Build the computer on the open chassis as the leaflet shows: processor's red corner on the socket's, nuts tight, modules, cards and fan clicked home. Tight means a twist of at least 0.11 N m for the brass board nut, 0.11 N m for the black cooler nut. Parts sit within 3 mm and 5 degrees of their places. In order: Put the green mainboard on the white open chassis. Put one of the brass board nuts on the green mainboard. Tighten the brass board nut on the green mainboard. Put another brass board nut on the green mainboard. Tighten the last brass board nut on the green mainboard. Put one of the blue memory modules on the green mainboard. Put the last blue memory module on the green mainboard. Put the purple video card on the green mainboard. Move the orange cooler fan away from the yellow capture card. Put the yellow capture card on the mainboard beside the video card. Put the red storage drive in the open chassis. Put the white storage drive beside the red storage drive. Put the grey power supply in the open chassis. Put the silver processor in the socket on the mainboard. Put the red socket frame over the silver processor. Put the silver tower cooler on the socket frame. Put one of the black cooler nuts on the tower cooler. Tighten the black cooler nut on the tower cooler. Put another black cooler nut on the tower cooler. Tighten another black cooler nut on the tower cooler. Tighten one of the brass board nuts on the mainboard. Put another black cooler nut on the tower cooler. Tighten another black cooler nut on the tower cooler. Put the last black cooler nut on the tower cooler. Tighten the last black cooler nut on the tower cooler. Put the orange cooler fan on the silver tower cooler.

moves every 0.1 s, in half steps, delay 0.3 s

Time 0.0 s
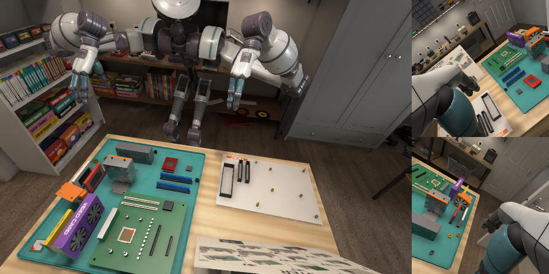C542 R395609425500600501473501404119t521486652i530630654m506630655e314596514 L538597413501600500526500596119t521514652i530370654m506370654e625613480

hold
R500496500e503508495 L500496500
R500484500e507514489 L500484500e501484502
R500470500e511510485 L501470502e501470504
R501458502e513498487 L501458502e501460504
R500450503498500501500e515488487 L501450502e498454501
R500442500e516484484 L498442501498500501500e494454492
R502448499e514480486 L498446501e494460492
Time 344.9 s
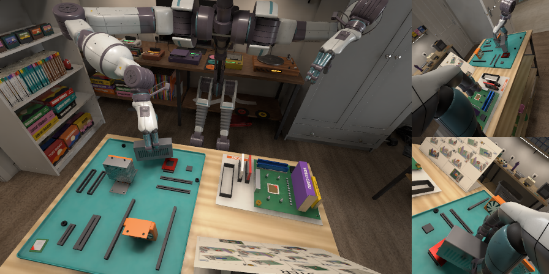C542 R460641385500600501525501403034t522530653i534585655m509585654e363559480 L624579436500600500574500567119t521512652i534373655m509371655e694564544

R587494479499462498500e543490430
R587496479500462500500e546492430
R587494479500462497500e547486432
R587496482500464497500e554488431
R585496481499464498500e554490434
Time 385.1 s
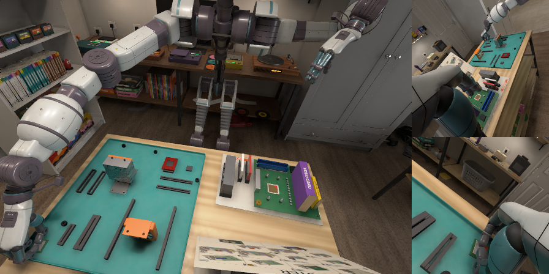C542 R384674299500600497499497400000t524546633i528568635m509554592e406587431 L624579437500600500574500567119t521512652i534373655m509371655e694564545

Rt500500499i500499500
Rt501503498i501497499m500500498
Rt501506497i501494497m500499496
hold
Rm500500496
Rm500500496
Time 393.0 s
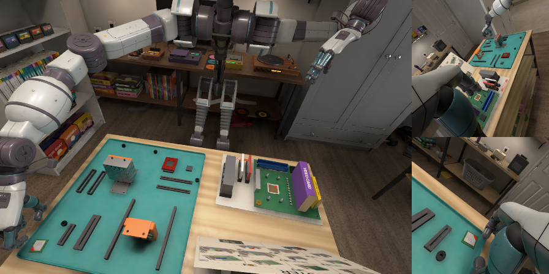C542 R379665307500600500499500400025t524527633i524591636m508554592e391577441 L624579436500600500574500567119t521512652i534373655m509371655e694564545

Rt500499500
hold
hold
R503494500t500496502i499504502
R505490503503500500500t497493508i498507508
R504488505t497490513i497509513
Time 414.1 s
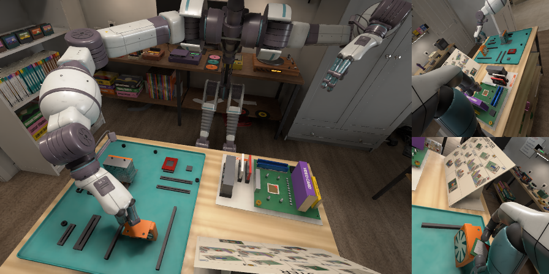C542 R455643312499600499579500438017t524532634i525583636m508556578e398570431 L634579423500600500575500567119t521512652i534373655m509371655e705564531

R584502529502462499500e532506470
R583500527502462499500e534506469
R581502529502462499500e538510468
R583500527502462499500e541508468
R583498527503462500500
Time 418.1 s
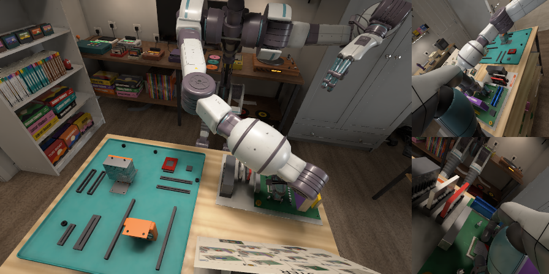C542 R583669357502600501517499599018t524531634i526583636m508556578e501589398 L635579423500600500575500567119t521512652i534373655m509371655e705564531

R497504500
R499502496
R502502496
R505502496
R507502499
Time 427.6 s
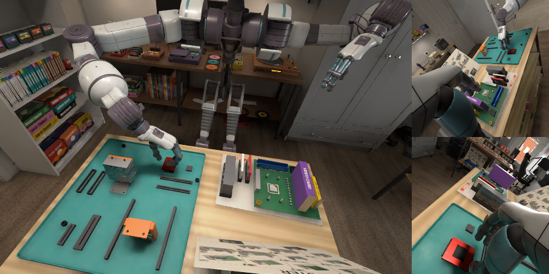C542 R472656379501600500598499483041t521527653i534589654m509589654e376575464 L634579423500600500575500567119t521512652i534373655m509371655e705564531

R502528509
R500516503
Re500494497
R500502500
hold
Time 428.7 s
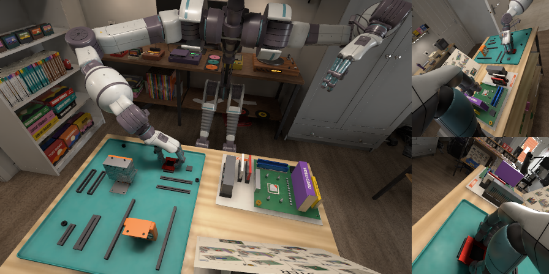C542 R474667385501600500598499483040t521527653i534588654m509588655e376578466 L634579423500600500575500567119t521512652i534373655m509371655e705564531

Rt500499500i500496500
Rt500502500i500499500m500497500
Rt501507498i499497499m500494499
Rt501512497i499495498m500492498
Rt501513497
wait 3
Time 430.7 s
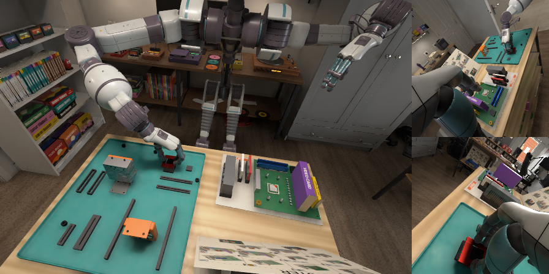C542 R474663385501600500598499483034t520530653i534583654m510587655e376577466 L634579423500600500575500567119t521512652i534373655m509371655e705564531

R535430492e505476481
R555432485e515472459
R573444481
R589460478502502499500
R597474476
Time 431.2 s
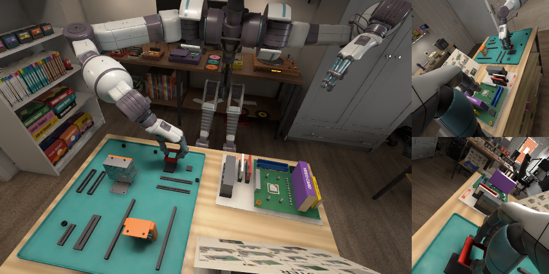C542 R479649383501600500598499483034t520530653i534583654m510587655e376573465 L634579423500600500575500567119t521512652i534373655m509371655e705564531

R602486475e551494418
R603492474e556492417
R605496472497502500500e560496419
R606502474e565504422
R605500472e566502426
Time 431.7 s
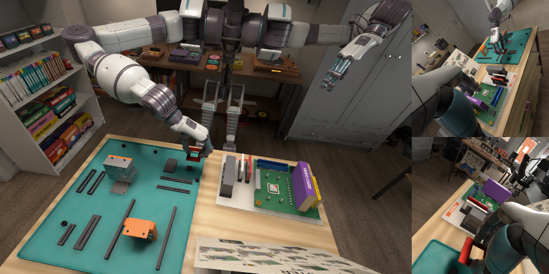C542 R504641377501600501598499482034t520530653i534583654m510587655e386571446 L634579423500600500575500567119t521512652i534373655m509371655e705564531

R603500474499502498500e573502428
R603502474e576504432
R605498472e581504435
R604500475e582504439
R603500474499502498500e583502444
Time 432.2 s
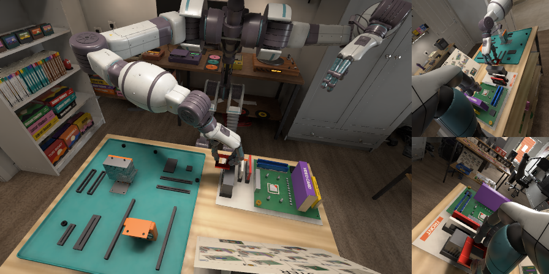C542 R532641370501600501598499480034t520530653i534583654m510587655e404570425 L634579423500600500575500567119t521512652i534373655m509371655e705564531

R603504474e587504448
R603508474e588506452
R603514474e592512457
R597526476499502498500e590520464
R581536479e578524474
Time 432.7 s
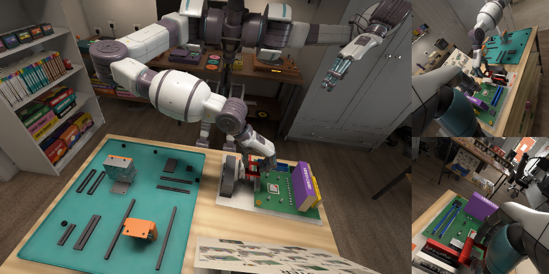C542 R561642363501600501598499479034t520530653i534583654m510587655e427571408 L634579423500600500575500567119t521512652i534373655m509371655e705564531

R561548483e561530483
R535558489e538534492
R512560495
R500548497
R497532500
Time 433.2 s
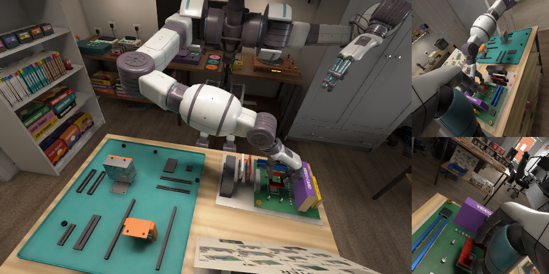C542 R583651357501600501598499479034t520530653i534583654m510587655e450576399 L635579423500600500575500567119t521512652i534373655m509371655e705564531

R498516501
hold
R500502500
hold
hold
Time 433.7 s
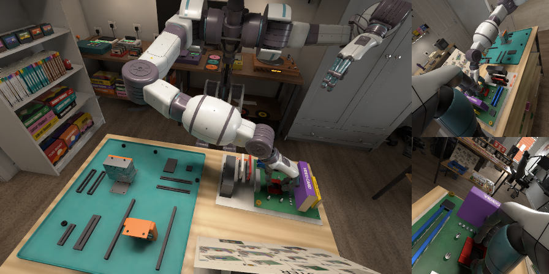C542 R583660357502600500598498479034t520530653i534583654m510587655e453582399 L634579423500600500575500567119t521512652i534373655m509371655e705564531

R498504501
R498508501498502501500
R500512503
R500512503
R498512501
R500510500
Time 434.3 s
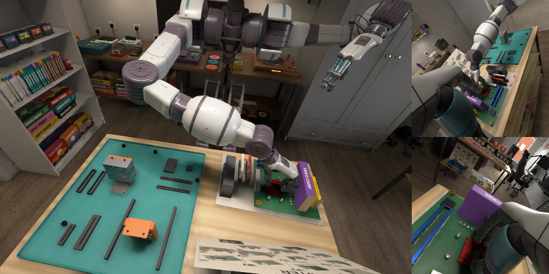C542 R583661357501600500597499478034t520530653i534583654m510587655e452583400 L634579423500600500575500567119t521512652i534373655m509371655e705564531

R500508500
R500500500
hold
hold
hold
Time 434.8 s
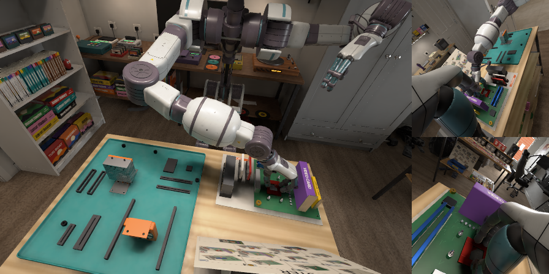C542 R583663357501600499597498478034t520530653i534583654m510587655e453584400 L634579423500600500575500567119t521512652i534373655m509371655e705564531

hold
hold
R500502500
hold
R497502500
R494502499
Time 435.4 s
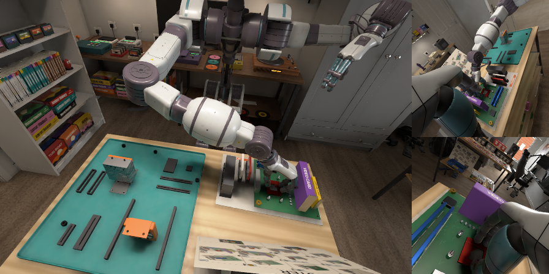C542 R583663357501600499597499478034t520530653i534583654m510587655e453584400 L634579423500600500575500567119t521512652i534373655m509371655e705564531

hold
R497502497
R499502496
R502502496
hold
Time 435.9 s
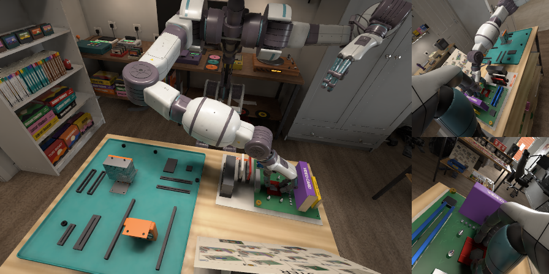C542 R583663357501600499597498478034t521531653i534583654m510588655e452584400 L635579423500600500575500567119t521512652i534373655m509371655e705564531

R504500499
R504498502
hold
R503500503
R502500506
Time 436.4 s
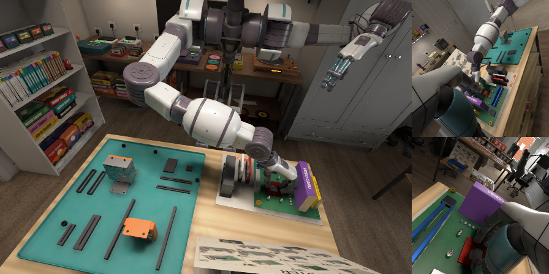C542 R583664357501600500597499478034t521530653i534583654m510587655e453585400 L634579423500600500575500567119t521512652i534373655m509371655e705564531

R499500506
R497500505
hold
R497500503
R496500498
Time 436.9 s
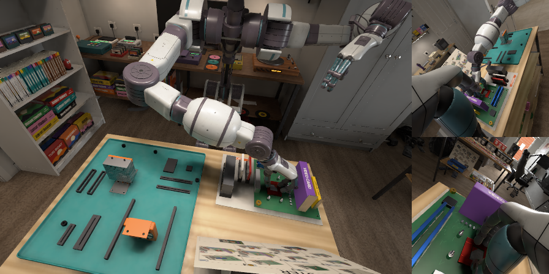C542 R583663357501600499597499478032t520531653i533579653m510588655e453584400 L634579423500600500575500567119t521512652i534373655m509371655e705564531

R496500498
hold
R499500498
hold
hold
hold
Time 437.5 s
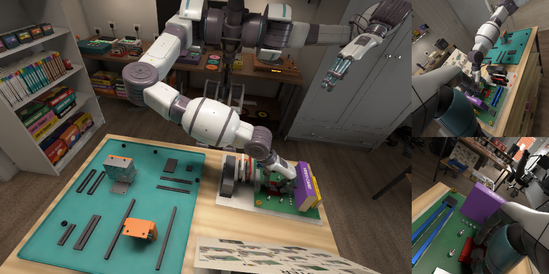C542 R583663358501600499597499478031t521533653i533578653m510589655e452585400 L635579423500600500575500567119t521512652i534373655m509371655e705564531

R502502499
R504504499
hold
hold
hold
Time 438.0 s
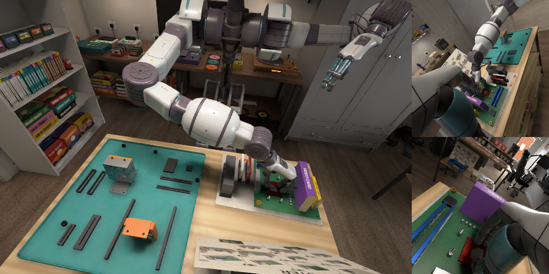C542 R583664357501600500597499478031t521533653i533578653m510589655e452585400 L634579423500600500575500567119t521512652i534373655m509371655e705564531

Rt502509498i500501500m499491497
Rt501504499i500505501m499495498
Rt501497500i501509501m499498499
Rt501495501i501509502m500500499
hold
R500502500m500501500
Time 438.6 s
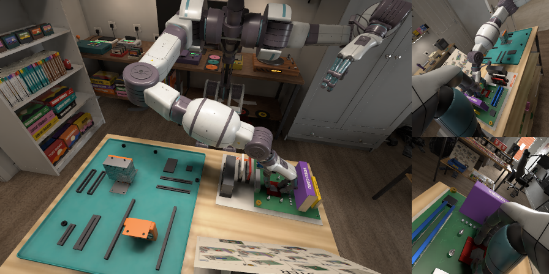C542 R583664357501600500597499478033t521532653i533581653m509589655e453585400 L634579423500600500575500567119t521512652i534373655m509371655e705564531

Rt500499500
hold
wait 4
R499490498
R499476496
R496464485
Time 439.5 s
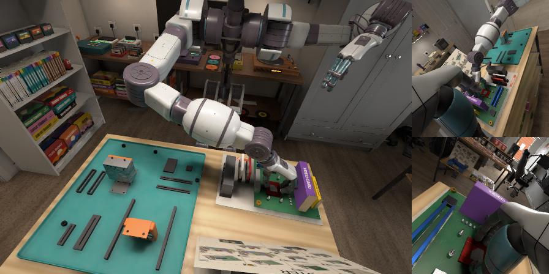C542 R583664357501600499597499478041t521527653i534588655m509589654e453585400 L634579423500600500575500567119t521512652i534373655m509371655e705564531

R488458471500496500500e497476497
R485462466e499480496
R488474473503496500500e500488497
R494488487
R501490492
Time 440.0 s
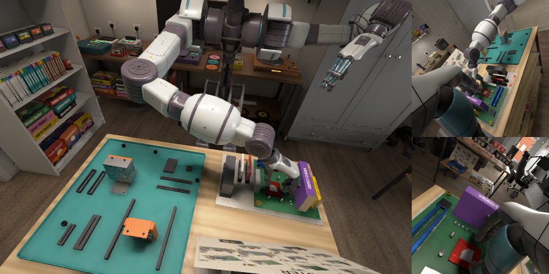C542 R581656353501600499598499479041t521527653i534589655m509589654e452582399 L634579423500600500575500567119t521512652i534373655m509371655e705564531

hold
R500500500
hold
hold
R497484500t500499500i500501500m500501500
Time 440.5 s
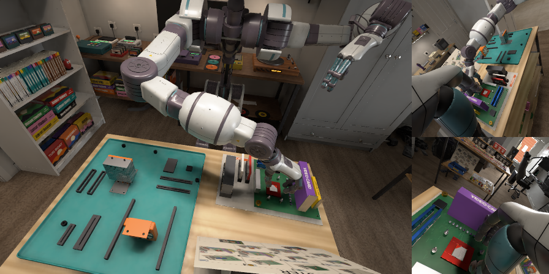C542 R580653350501600501598499481041t521527653i534589655m509589654e452580399 L635579423500600500575500567119t521512652i534373655m509371655e705564531

R496462501500502500500t500495500i500505500m500505500
R483436501500506500500t500492500i500508500m500508500
R467424504500510500500t500490500i500510500m500510500e461450506
R441424505500516500500e438442516
R420438507500522500500e422448526
R404460507503528500500e412462535
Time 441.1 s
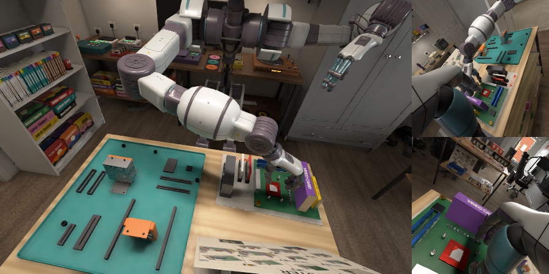C542 R578644350501600500597499478052t521522653i534594655m509595654e447573400 L635579423500600500575500567119t521512652i534373655m509371655e705564531

R399474507503530500500e410470542
R396490509501530502500e414480546
R396496509501530502500e415484551
R396500509501530502500e417488554
R394500508501530502500e422492557
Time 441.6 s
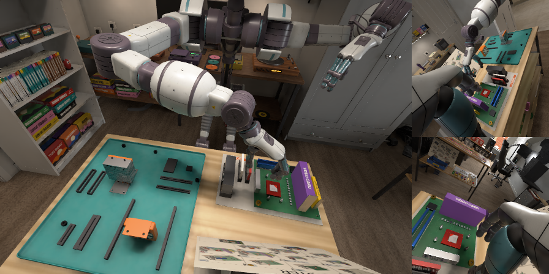C542 R554631352501600500589499455063t521516653i534600655m509600654e424563410 L634579423500600500575500567119t521512652i534373655m509371655e705564531

R394498508500530500500e424492561
R393502509501530502500e428496563
R393504509501530502500e433500564
R396496506501532502500e437496565
R396500509501532502500e441498567
